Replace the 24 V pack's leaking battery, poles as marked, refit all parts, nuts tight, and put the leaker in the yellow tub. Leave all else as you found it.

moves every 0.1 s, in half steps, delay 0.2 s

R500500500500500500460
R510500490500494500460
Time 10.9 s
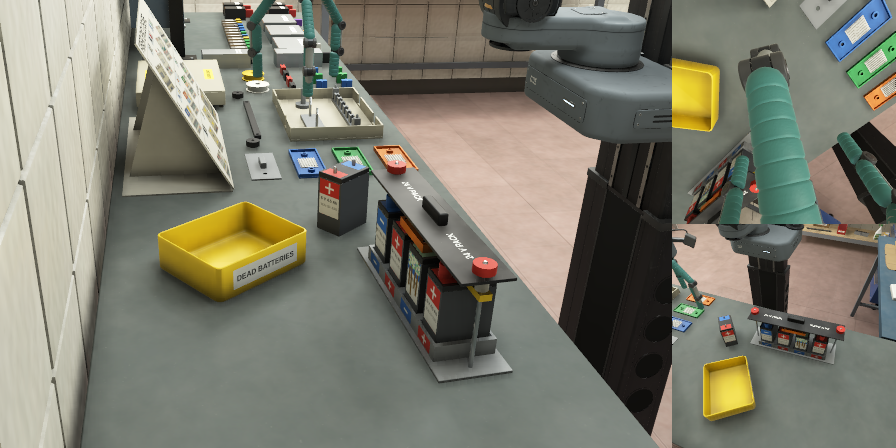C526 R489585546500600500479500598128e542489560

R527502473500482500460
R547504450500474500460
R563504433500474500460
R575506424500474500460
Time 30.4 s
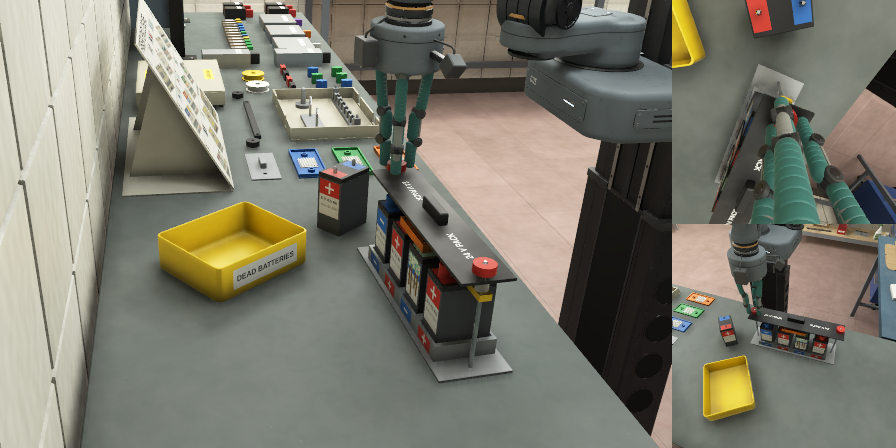C526 R527601509500600500492500600025e558486537

R500500500500390500500
R500500500500392500500
R500500500500392500500
R499500502500390500500
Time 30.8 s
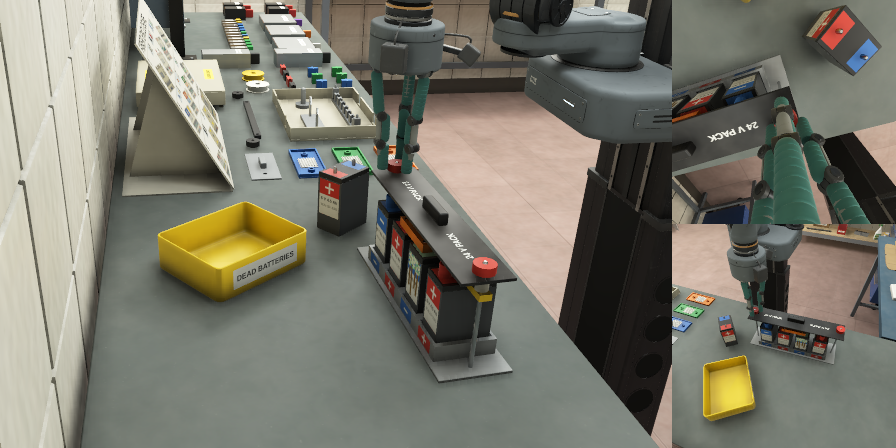C526 R527601509500600500421500561025e557486539

R499500502500390500500
R499500502500390500500
R499502502500390500500
R499502502500390500500
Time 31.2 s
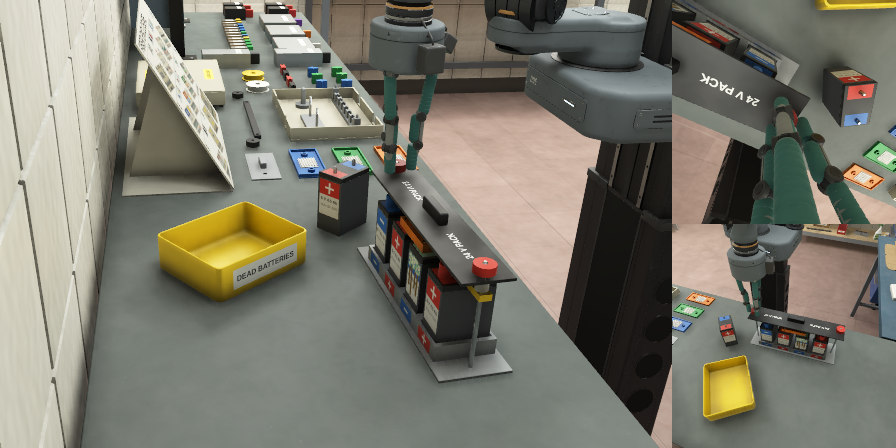C526 R527601508500600500402500483025e556487541

R499502502500390500500
R499502502500390500500
R499502502500388500500
R499502502500390500500
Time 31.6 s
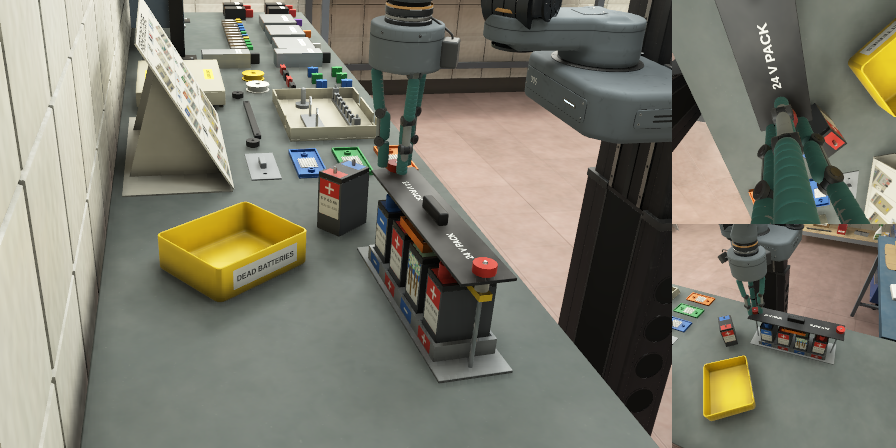C526 R527601508500600500446500416025e555488543

R499502502500394500500
R499502502500414500500
R497502500500438500500
R497502500500466500500
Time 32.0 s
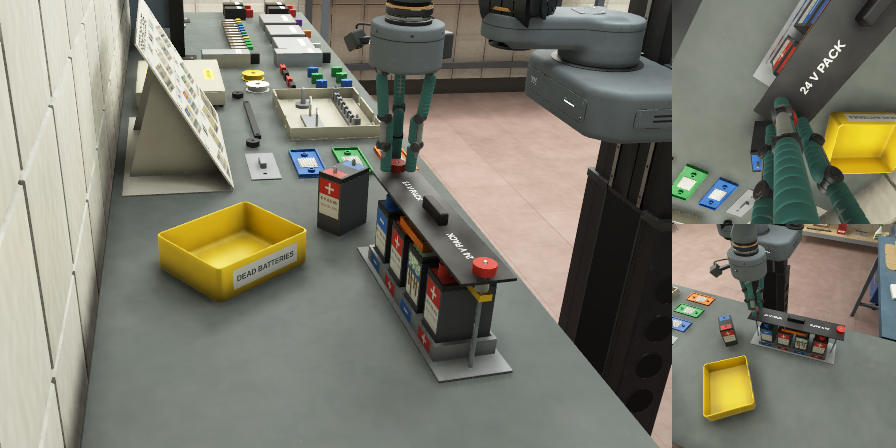C526 R527601509500600500524500403025e554488544

hold
hold
R497502500500524500510
R497502500500550500500
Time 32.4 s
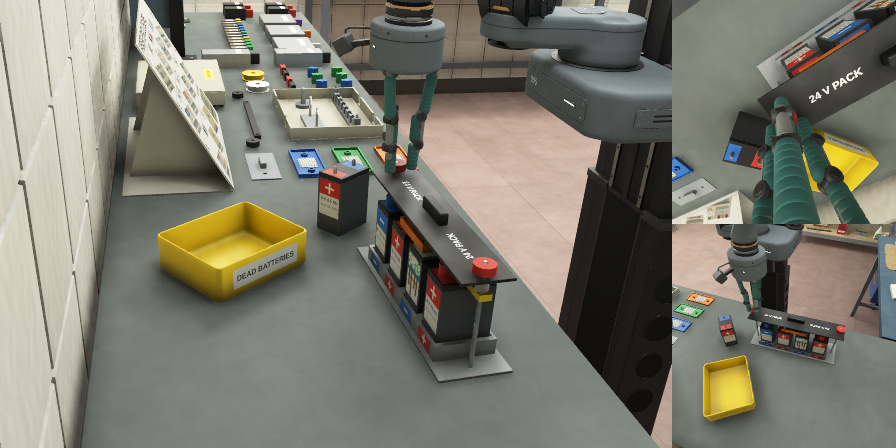C526 R527601509500600500544500410025e554489544

R497502500500578500500
R500500500500600500500
R500500500502608501500
R500500500502610501500
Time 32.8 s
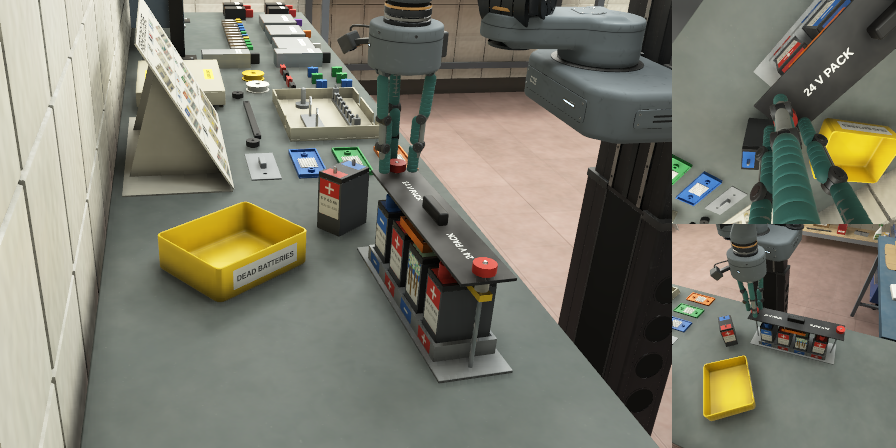C526 R527601509500600500501500400035e554488543

R500500500500610500500
R500500500500610500500
R500500500500612500500
R501500498500610500500
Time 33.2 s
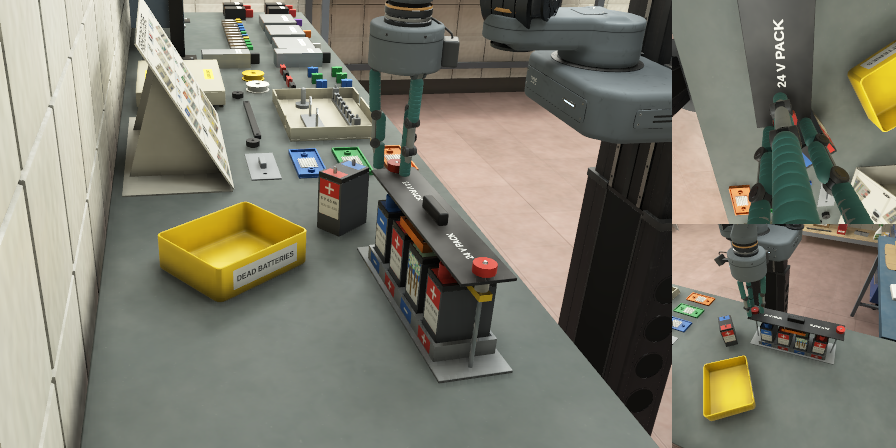C526 R527601509500600500426500432035e555488542

R500500500500610500500
R500500500500610500500
R500500500500610500500
R502500501502610501500
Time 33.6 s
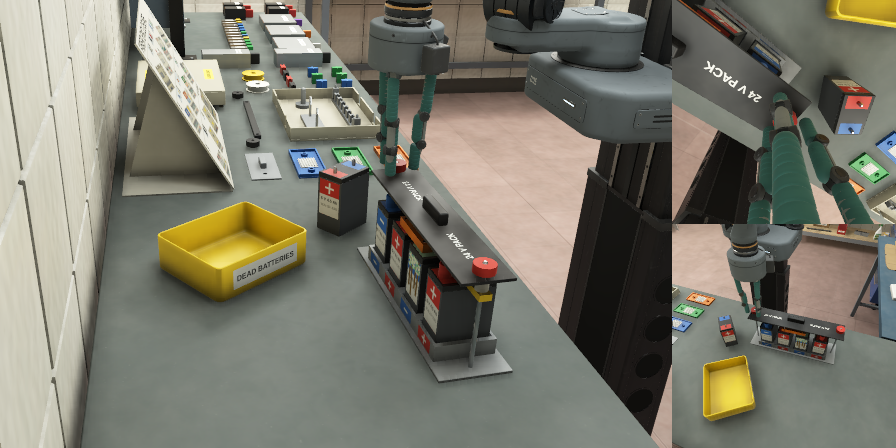C526 R527601509500600500400500509035e556487540

R502500501502608501500
R500500500500610500500e510496485
R500500500500610500500
R501500498500608500500
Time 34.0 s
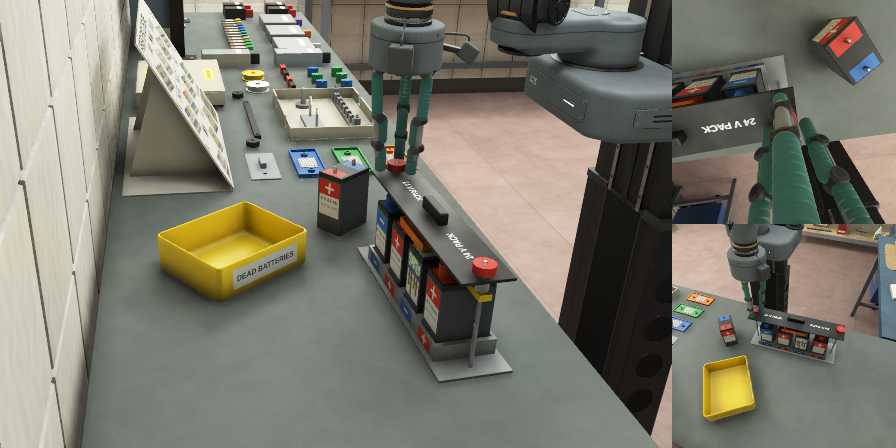C526 R527601509500600500440500580035e557486538

R500500500500610500500
R499500502502610501500
R500500500502610501500
R501500498500608500500
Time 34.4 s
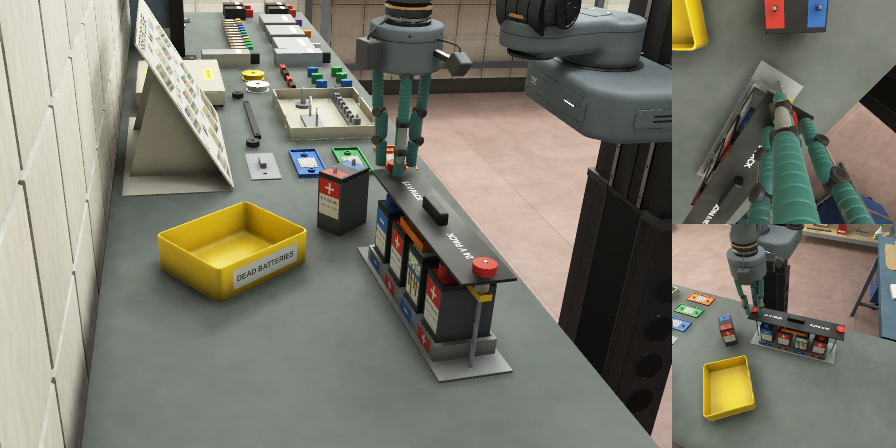C526 R527601509500600500520500598035e559486535

R501500498500608500500
R500500500502608501500
R500500500502608501500
R500500500500608500500
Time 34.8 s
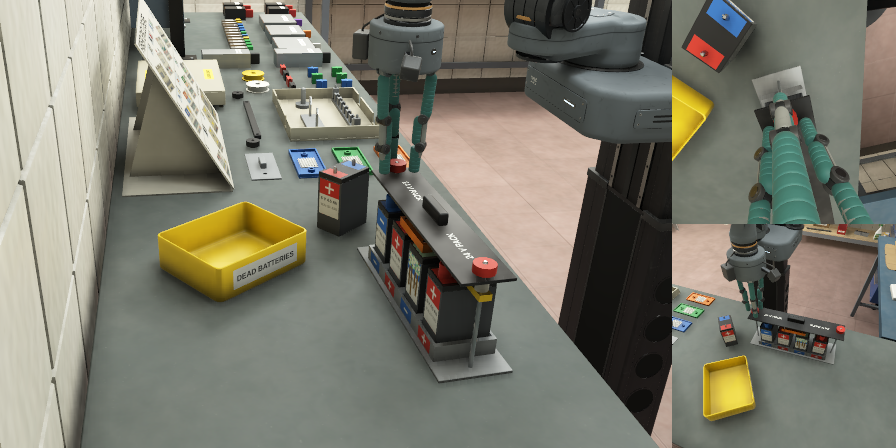C526 R527601509500600500586500551035e561486533

R500500500500610500500
R500500500500606500500
R500500500502586501500
R500500500502558501484
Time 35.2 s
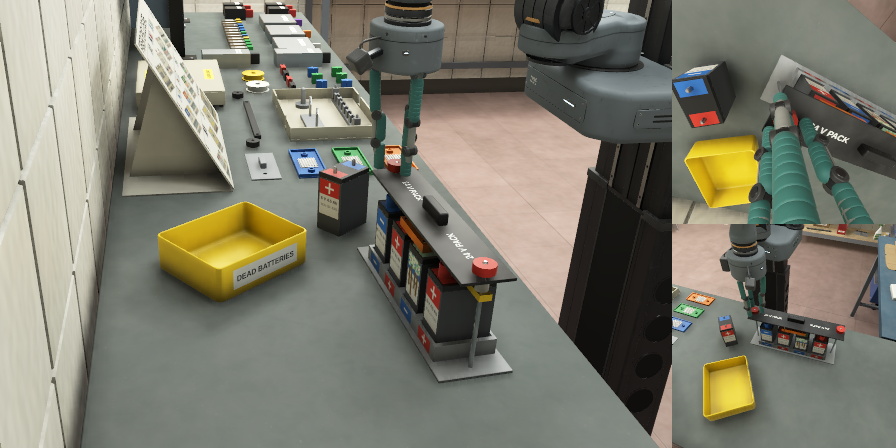C526 R527601509500600499596500471035e563486531

R500500500500510500500
R500500500500462500500
R500500500500424500500
R499500502500400500500
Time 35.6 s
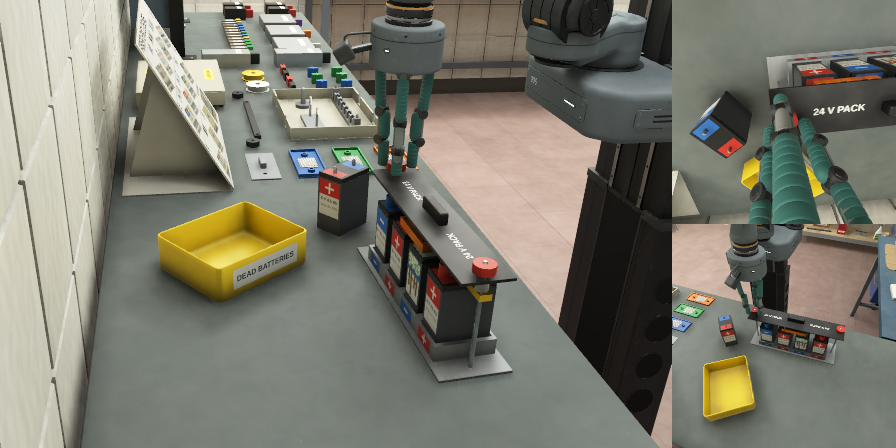C526 R527601509500600499585500447027e563486531

R499500502500392500500
R499500502500390500493
R499500502500390500504
R499500502500390500500
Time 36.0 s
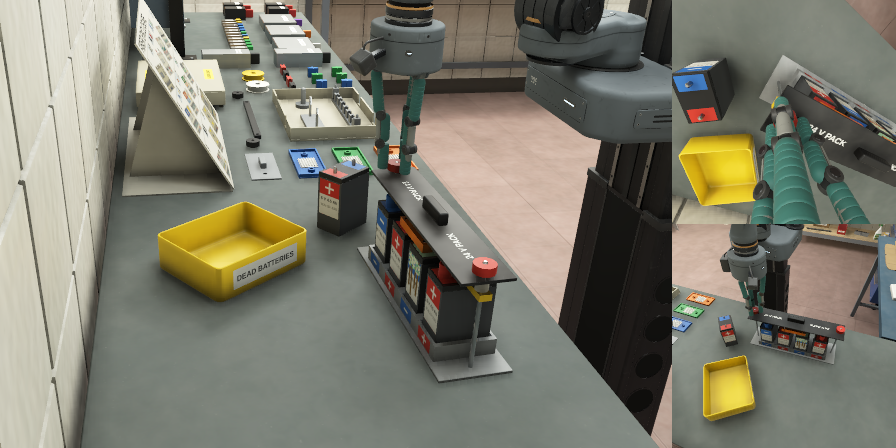C526 R527601509500600500598500518025e561486533

R497500500500390500500
R497500500500390500500
R498500499500390500500
R498500499500390500500
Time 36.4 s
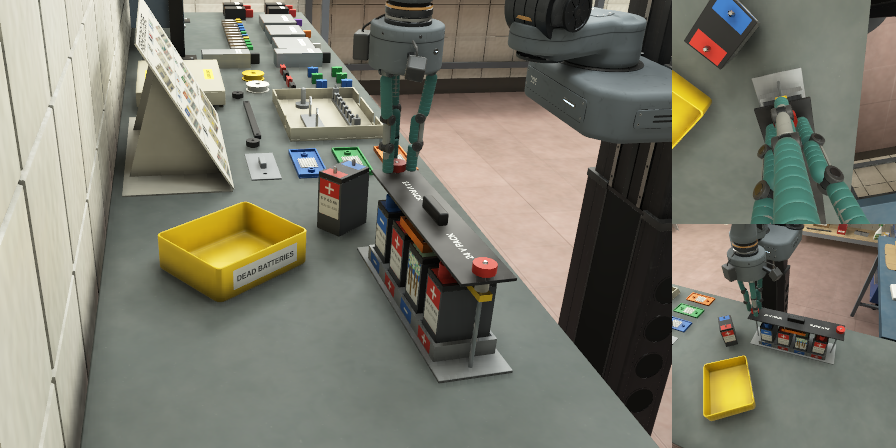C526 R527601509500600500552500585025e560486535

R498500499500390500500
R498500499500390500500
R500500500500390500500
R500500500500390500500
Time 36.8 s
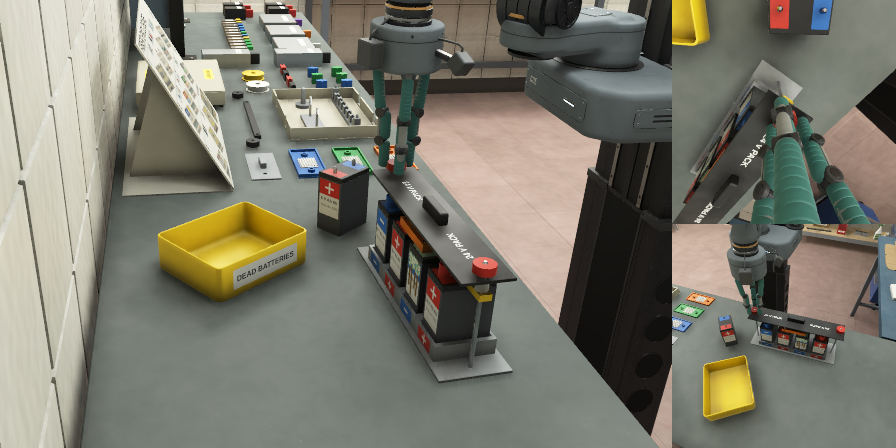C526 R527601509500600500472500596025e558486537

R500500500500392500500
R500500500500392500500
R500500500500390500500
R500500500500390500500
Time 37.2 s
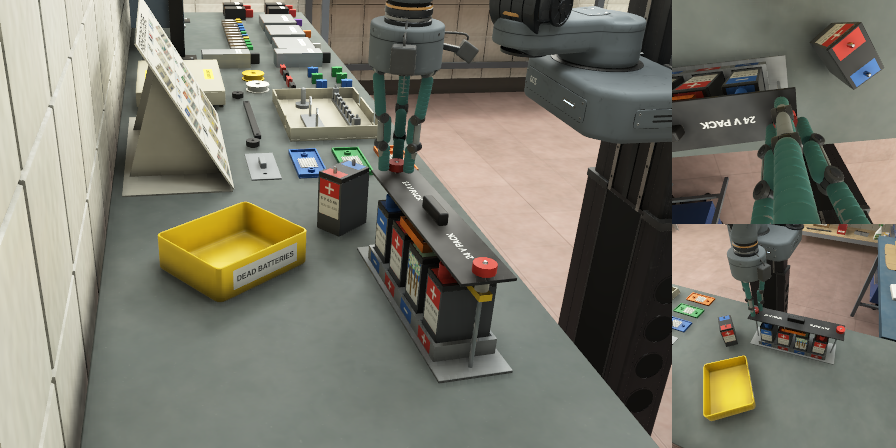C526 R527601509500600500410500544025e557486539

R500500500500392500500
R500500500500390500500
R500500500500390500500
R500500500498392499500
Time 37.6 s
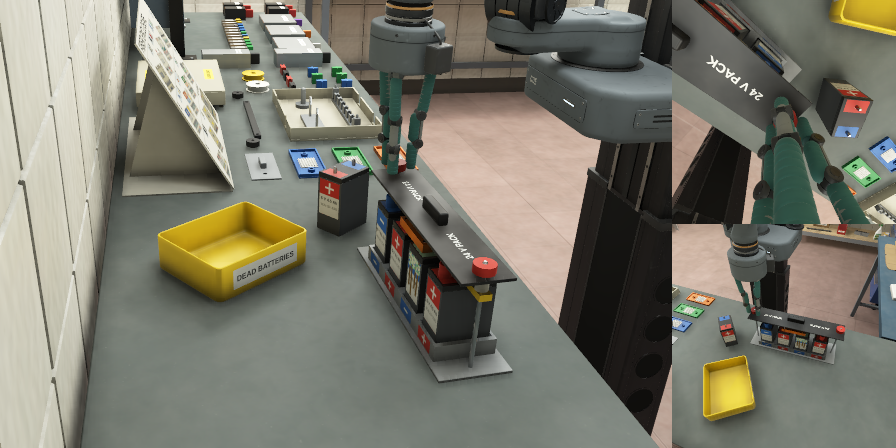C526 R527601509499600500407500462025e556487541

R499500502500392500500
R499500502500390500500
R499500502500390500500
R499500502500394500500
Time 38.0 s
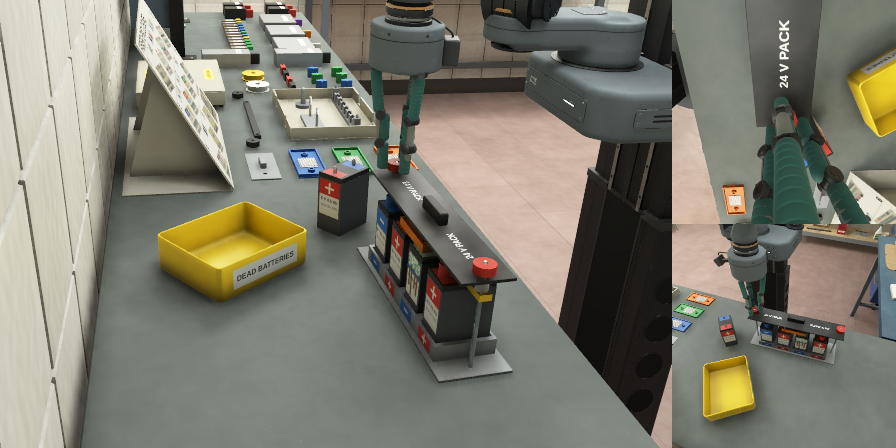C526 R527601508500600500465500406025e555488543

R499500502500414500500
R499500502500436500500
R499500502500466500500
hold
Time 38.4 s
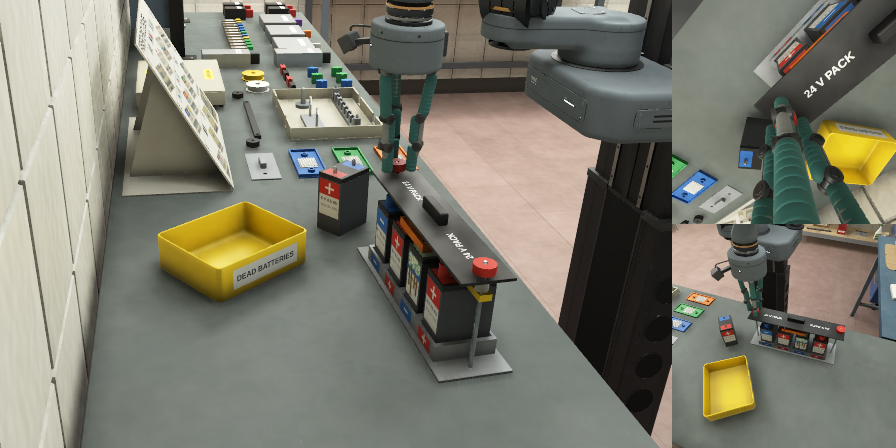C526 R527601508500600500535500406025e555488544

hold
R499500502500522500510
R499500502500550500500
R499500502501578498500
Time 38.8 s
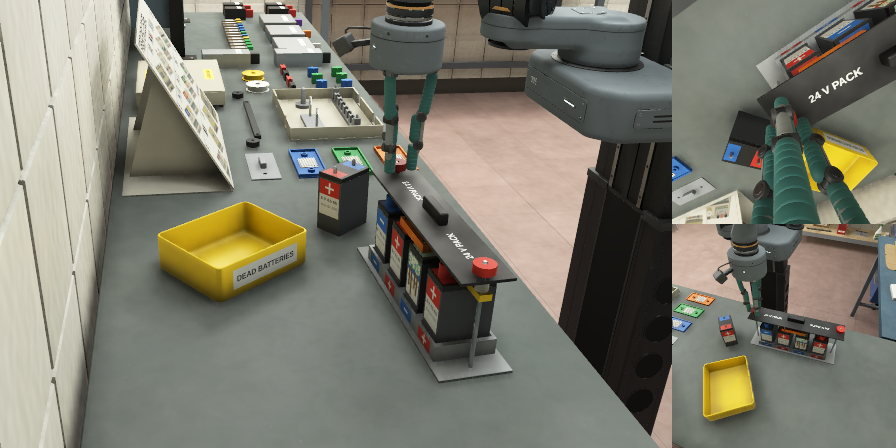C526 R527601508500600500542500409025e555488544

R499500502501598498500
R500502500500608500500
R501500498500608500500
R501500498500606500500
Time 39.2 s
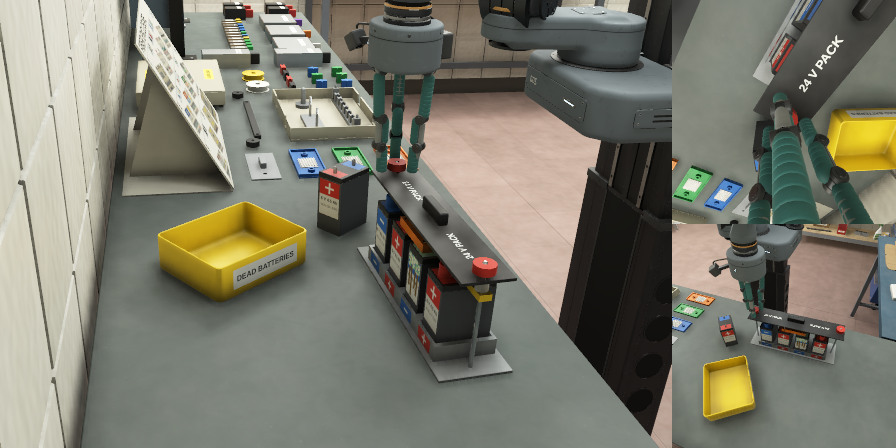C526 R527601509500600500481500402035e555488543

R500500500502606501500
R500500500502608501500
R500500500500608500500
R500500500500608500500
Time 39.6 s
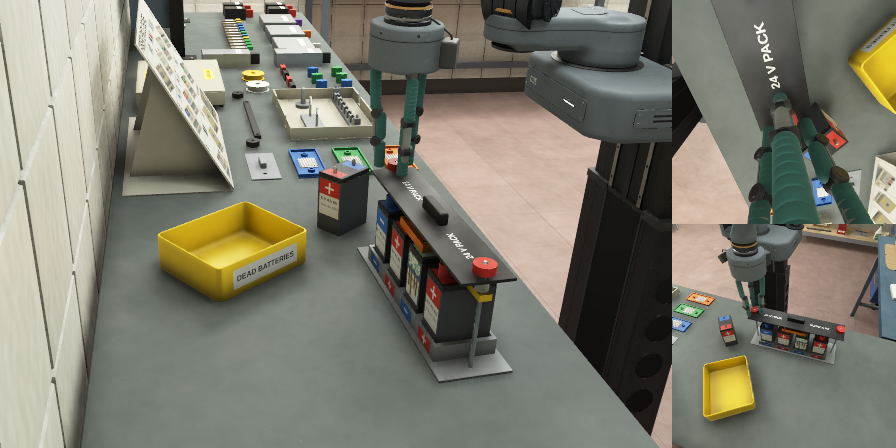C526 R527601509500600500416500446035e556487541

R500500500500608500500
R500500500500608500500
R500500500500608500500
R500500500500608500500
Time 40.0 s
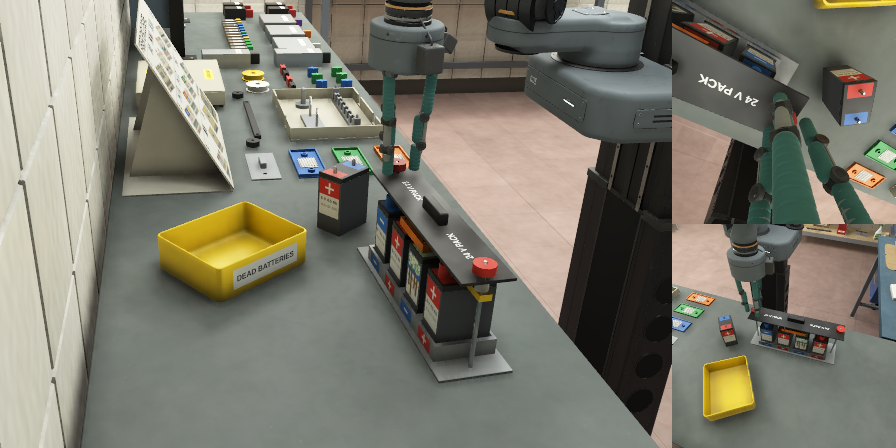C526 R527601509500600500403500525035e556487540

R500500500500606500500
R500500500500606500500
R500500500502608501500
R500500500502608501500
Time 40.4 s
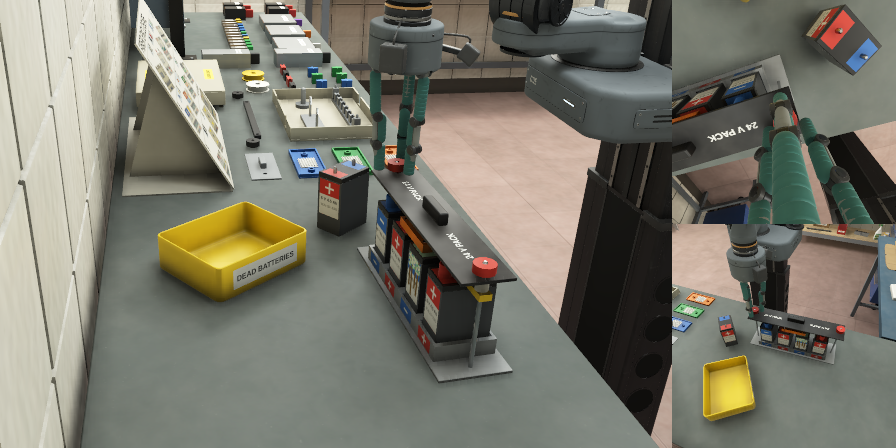C526 R527601509500600500452500588035e557486538

R501500498500606500500
R500500500500606500500
R500500500500604500500
R500500500500584500500
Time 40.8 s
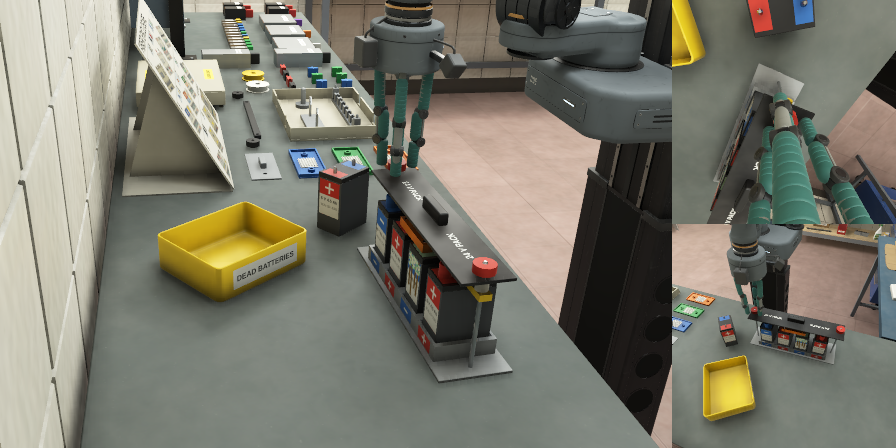C526 R527601509500600500532500595035e559486536

R500500500502556501484
R500500500502508501500
R500500500500464500500
R499500502500426500500
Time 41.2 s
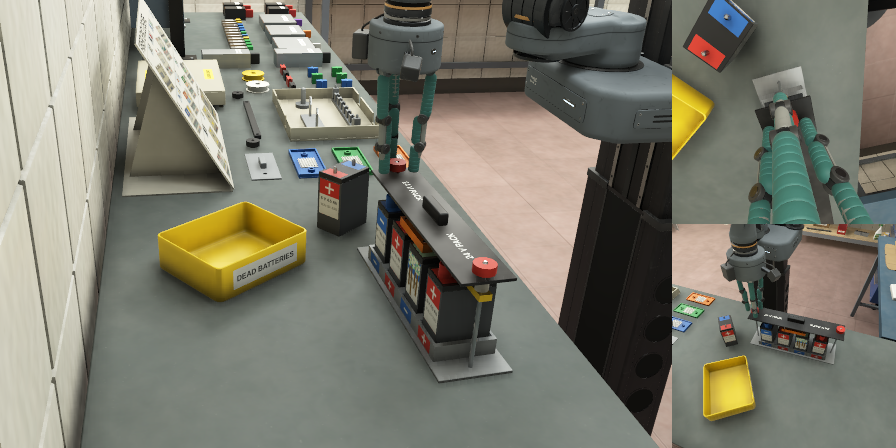C526 R527601509500600500575500566033e560486534

R499500502500402500500
R499500502500394500500
R499500502500392500493
R499500502500392500500
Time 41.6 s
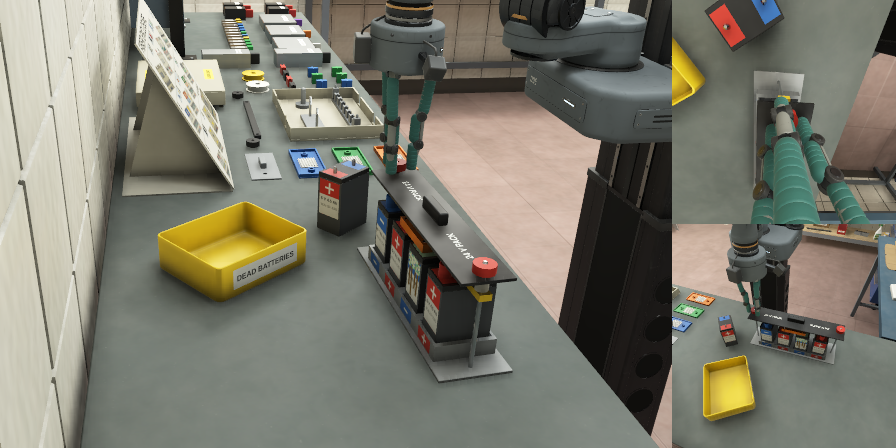C526 R527601508500600500526500596025e559486536

R499500502500392500500
R499500502500390500500
R499500502500390500500
R499500502500392500500
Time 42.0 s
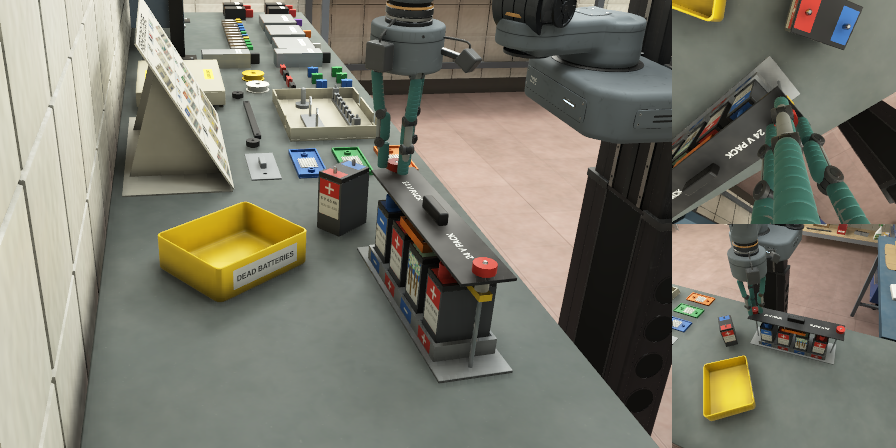C526 R527601509500600500447500585025e557486538

R497500500500394500500
R497500500500394500500
R497500500500392500500
R497500500500392500500
